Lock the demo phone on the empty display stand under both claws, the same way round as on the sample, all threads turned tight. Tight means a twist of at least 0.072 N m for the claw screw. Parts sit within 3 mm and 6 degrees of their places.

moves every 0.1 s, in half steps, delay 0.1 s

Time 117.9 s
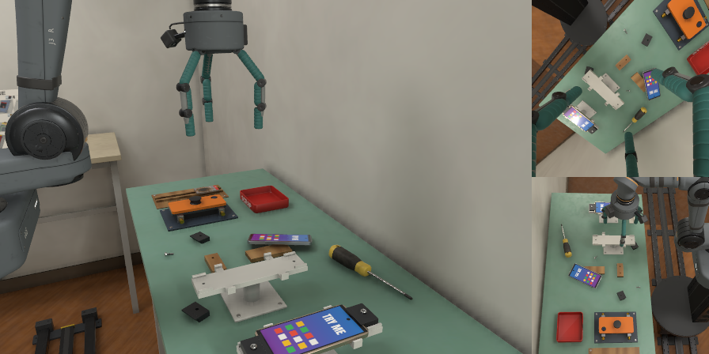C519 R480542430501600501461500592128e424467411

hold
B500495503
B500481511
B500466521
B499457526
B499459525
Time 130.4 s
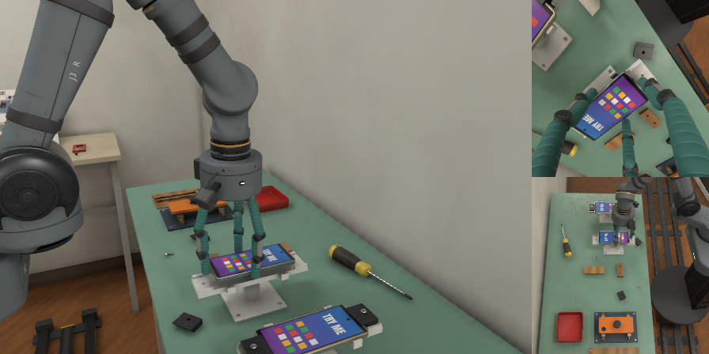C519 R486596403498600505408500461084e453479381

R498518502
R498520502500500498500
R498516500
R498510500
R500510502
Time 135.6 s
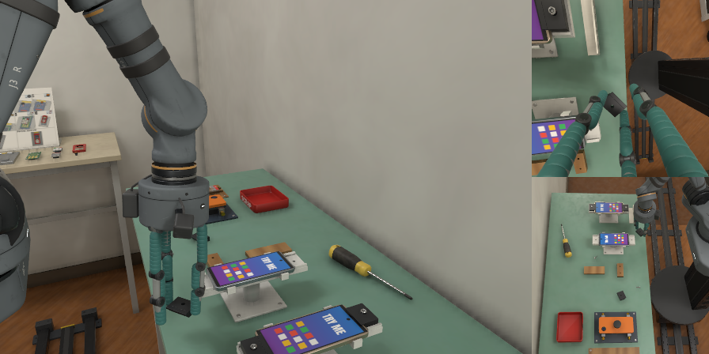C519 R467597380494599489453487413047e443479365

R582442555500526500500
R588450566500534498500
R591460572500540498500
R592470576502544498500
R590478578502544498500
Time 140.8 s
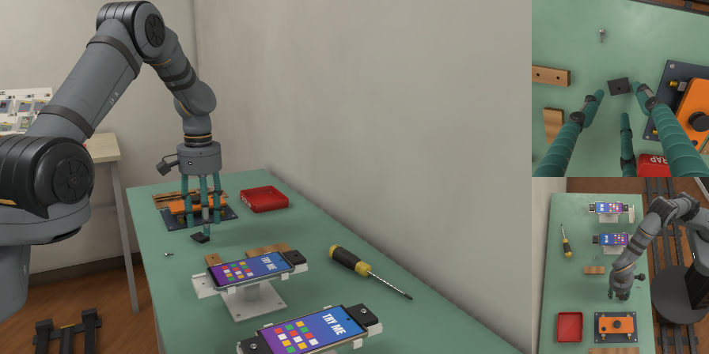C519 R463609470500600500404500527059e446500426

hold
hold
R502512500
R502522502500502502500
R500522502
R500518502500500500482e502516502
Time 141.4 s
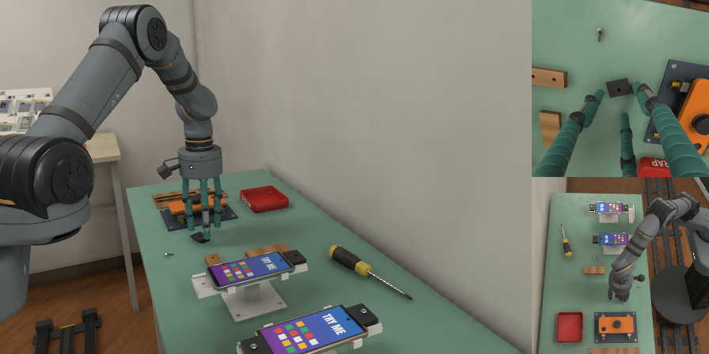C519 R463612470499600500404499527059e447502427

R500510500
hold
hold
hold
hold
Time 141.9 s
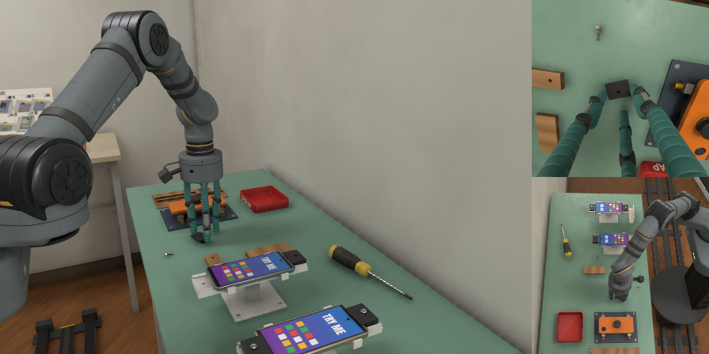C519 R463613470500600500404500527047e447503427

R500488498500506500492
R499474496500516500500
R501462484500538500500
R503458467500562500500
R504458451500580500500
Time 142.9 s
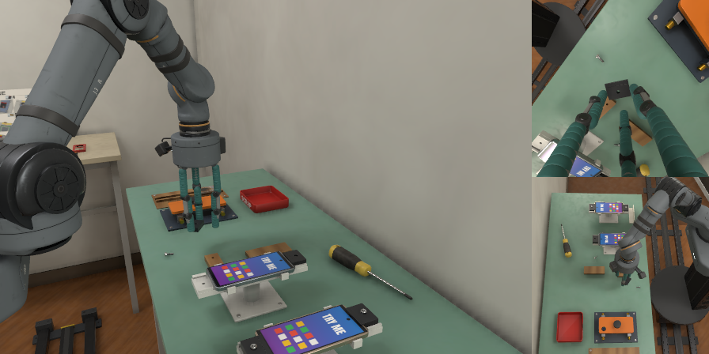C519 R464597448500600501485499599047e445488405

R504478430498590500500
R504480430498590500500
R506482428498592500500
R506484428498592500500e491484437
R506488428498592498500
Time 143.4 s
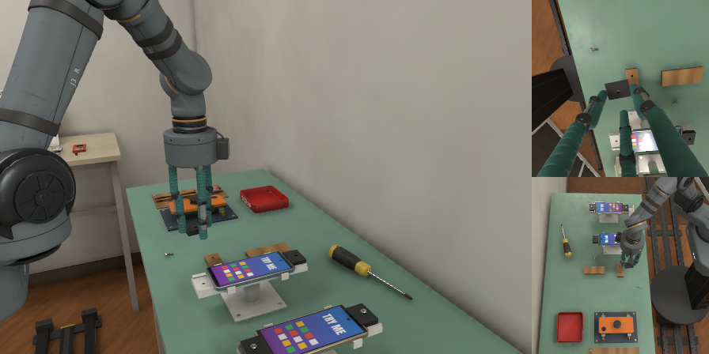C519 R466592429500600500566500575047e443482389

R506488426500592498500
R504490428500590500500
R504494428498592500500
R506498428498592500500
R506504428498590500500
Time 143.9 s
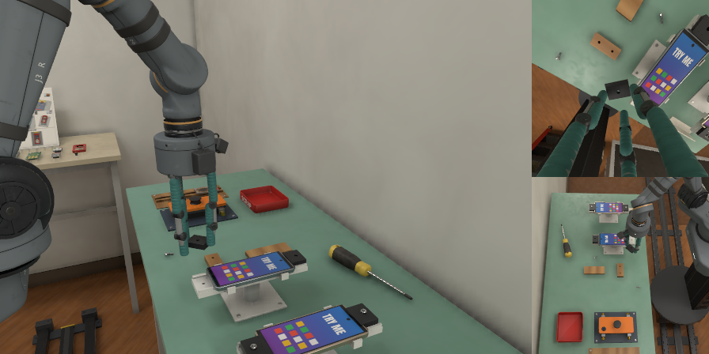C519 R467590409500600500600500498047e440478373

R503512435500584500500
R503518447500572498500
R503520467498552498500
R502518486498532500500
R501512496500516500500
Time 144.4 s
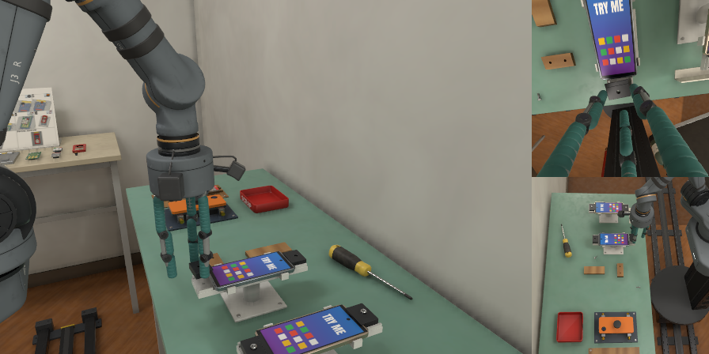C519 R468594397500600500582500443047e440478368

R500504498500506500500
R498500500500502500500
R500500502
hold
hold
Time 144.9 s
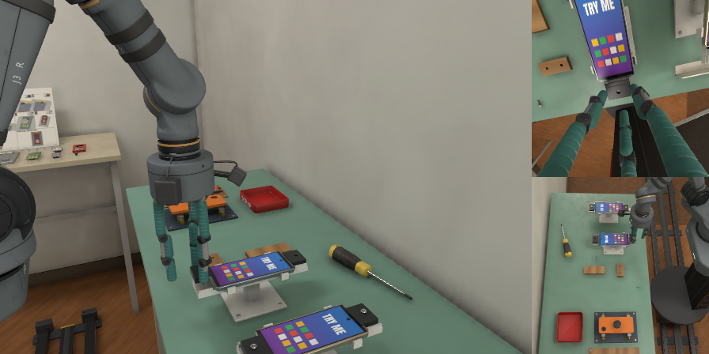C519 R468595397500600500580500440047e440478368

R500506498
R498512498
R500514500
R500512500
R500510498
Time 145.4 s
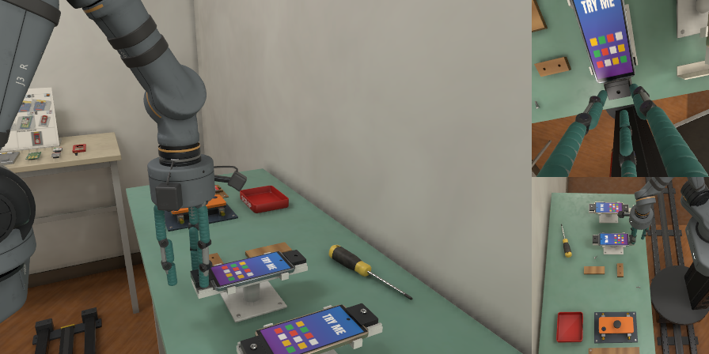C519 R468598396500600500580500440047e441479369

R500508498
hold
hold
R500500500498498500500
hold
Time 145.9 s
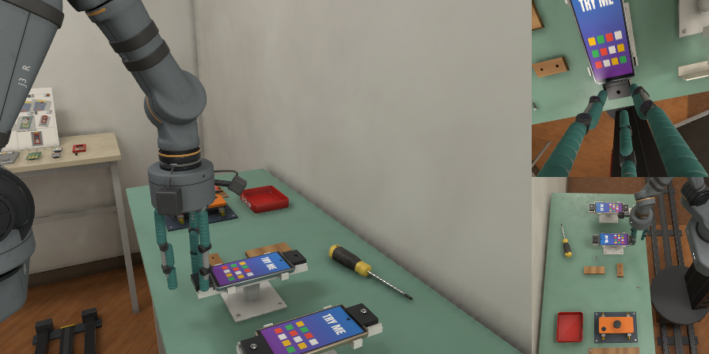C519 R468598396500600500580500440047e442479370

hold
R500502500500500500510
R500502500500500500509
hold
hold
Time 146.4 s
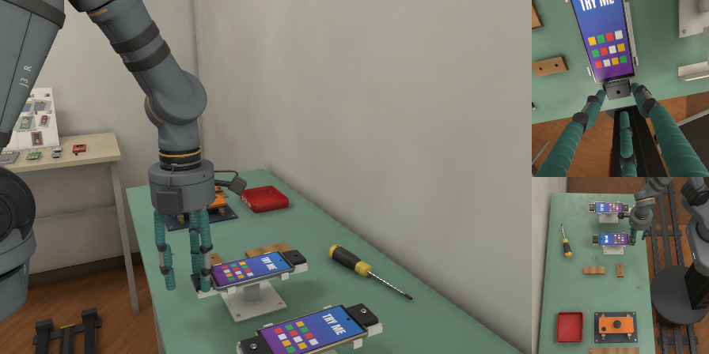C519 R468599396500600499580499441056e442479370

hold
hold
R500486500
R502472502500494500467
R505464507500470500500
R512462512500442500500
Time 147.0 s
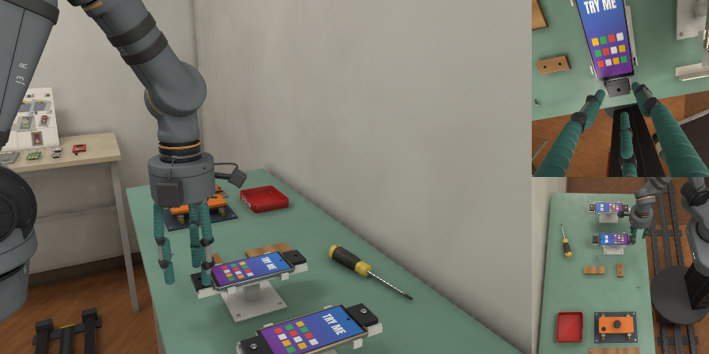C519 R469594397501600500586499449052e440478368

R522466523500424500500
R532470531500414502500
R536478534498410502500
R541482538500410502500
R541488538500410502500
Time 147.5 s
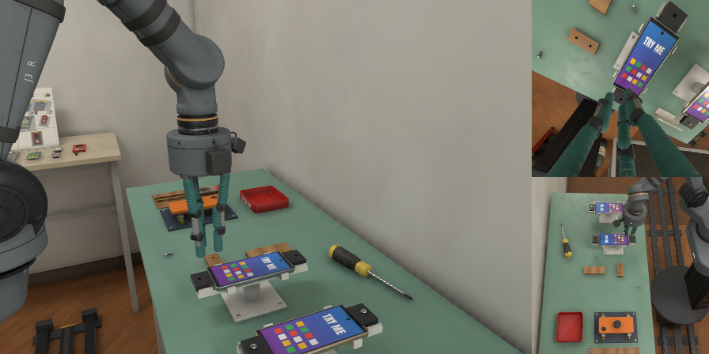C519 R477586405500600500597500525023e443478372

R539492538500410500500
R541496540500408500500e527520528
R541498540502408500500
R541504538502410500500
R541506540500410500500
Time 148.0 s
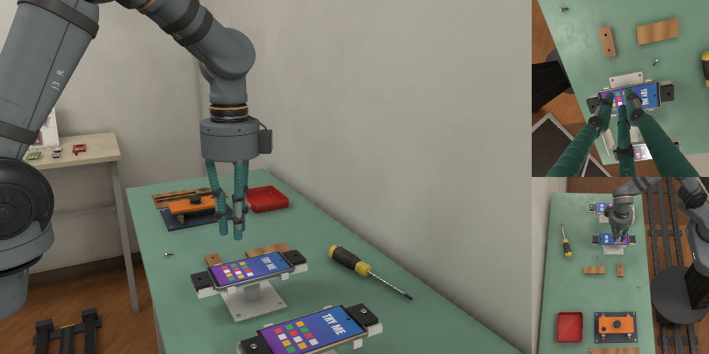C519 R488585415500600500544500590023e451483380

R539510540500408500500
R539516540502408502500
R539520536502410502500
R539524536502410500500
R534528535502410500500
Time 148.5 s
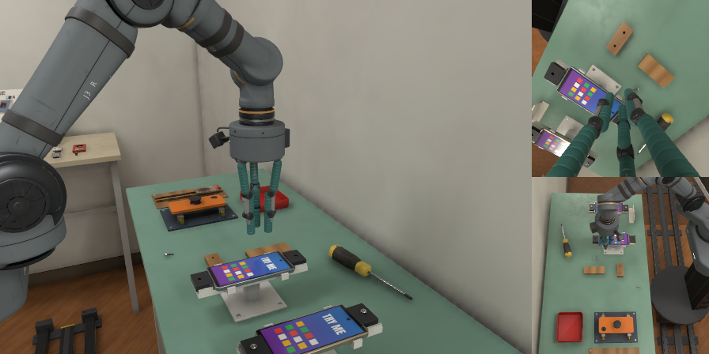C519 R499589426500600500461500592023e460490391

R532532531502410500500
R529538528502410500500
R526544524502408500500
R521548519502410498500
R515550516502410500500e519538515
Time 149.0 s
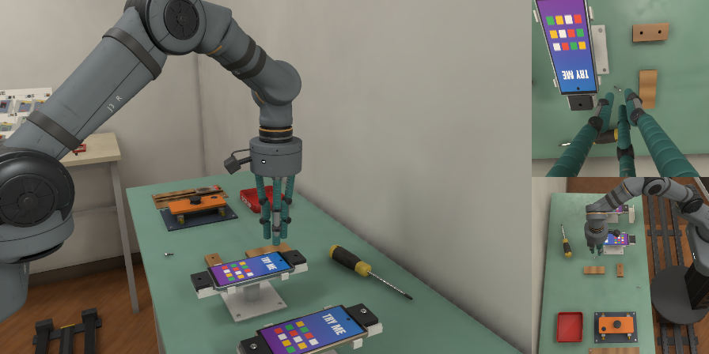C519 R506601433500600500405500530023e468499399

R510548510500418500500
R507542505500432500500
R503530504502450500500
R500518500502468500500
R500508498502484498500
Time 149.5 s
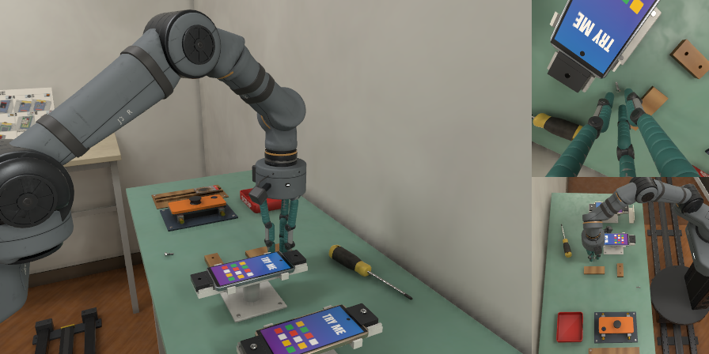C519 R508610435500600500403500474023e471506402

R500504500500494500500
R500502500500498500500
hold
hold
hold
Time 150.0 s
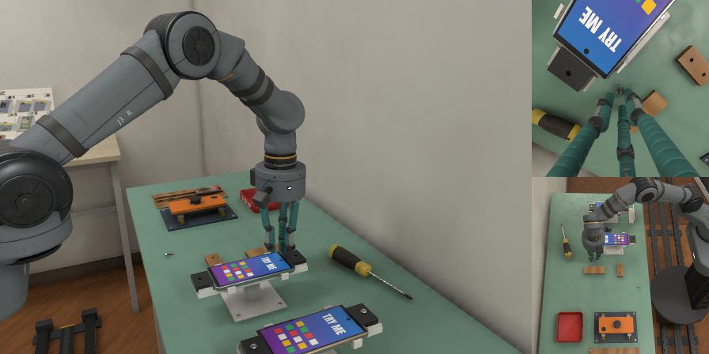C519 R508611435500600500404500471023e471506401

R500510500500504500500
R502522500500508500500
R502524498
R502518500500502500500
R498510500
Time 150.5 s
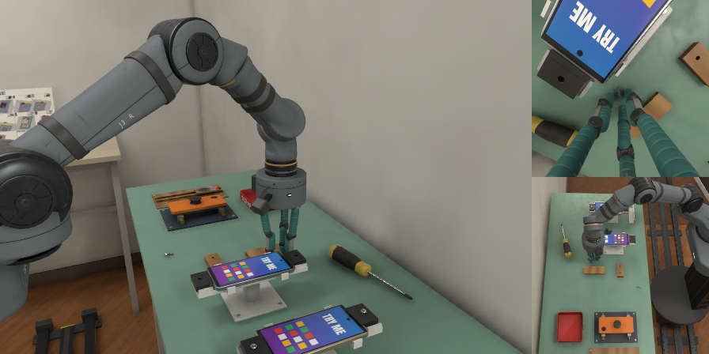C519 R508615434500600500403500475023e472508402

hold
hold
R498504500
R498502500498500500486
hold
hold
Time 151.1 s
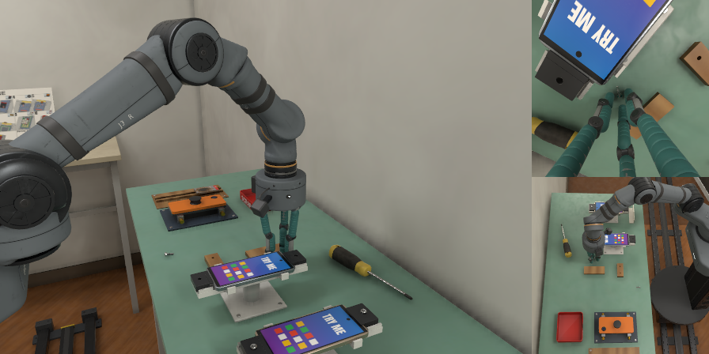C519 R508615434501600500403501475022e472508402

hold
hold
hold
R500500500500500500496
hold
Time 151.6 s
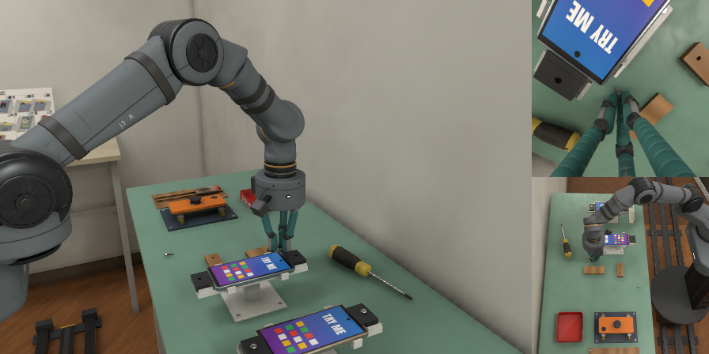C519 R508615434500600500403500475012e472508402

hold
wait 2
R500488500500502500500
R500478500498506498500
R502474498490524490500
R502476498483542483500
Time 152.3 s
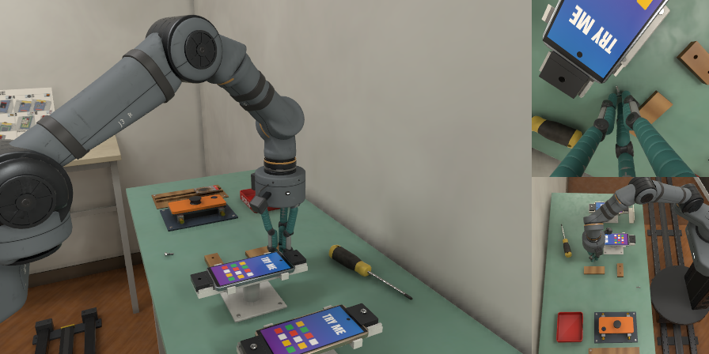C519 R508612434502600498402501479012e470506403

R504474497477554473500
R505470495476564466500
R505466491479568459500e467504546
R506464489480568455500e467510542
R508464486483568448500
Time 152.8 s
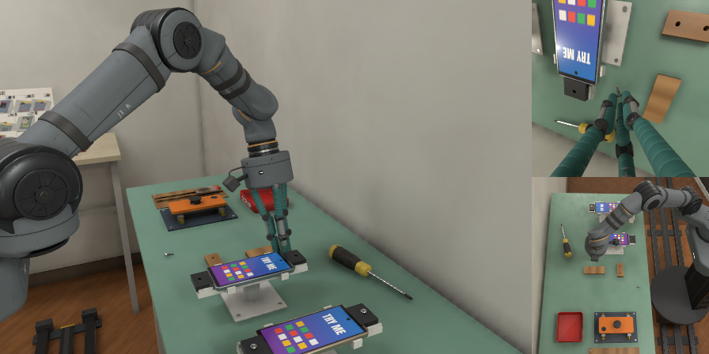C519 R509604432522594473410530532012e462505413

R508464485486568442500
R507464483491564437500
R508466478495560434500
R510470474496556430500
R509474472500552427500
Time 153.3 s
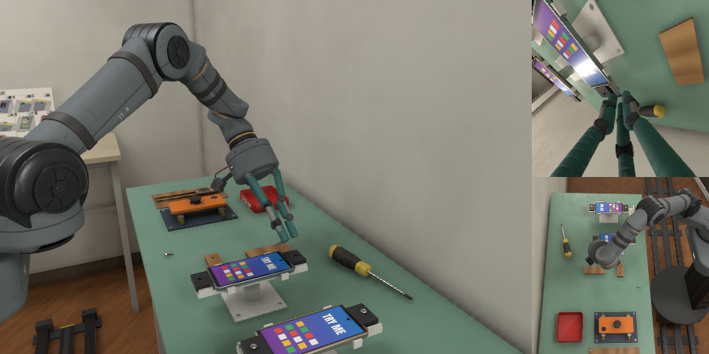C519 R511595427544572446472568567012e455511425

R509478468503546422500
R508484466505540420500
R509494468506532426500e496568525
R508500474507524434500
R505504481506516452500
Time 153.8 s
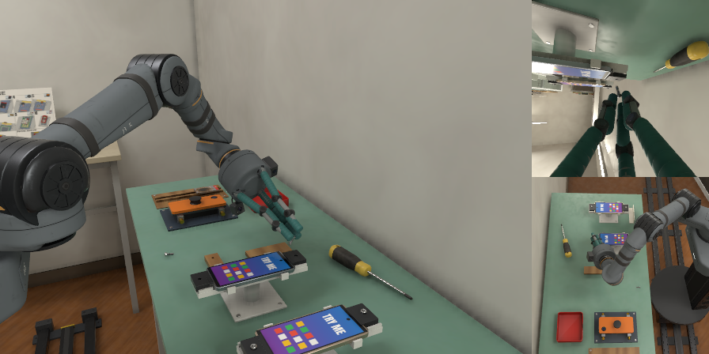C519 R513591419558538428546558567012e453526432

R503504491503508471500
R502504498502504488500
R500502498501502496500
hold
hold
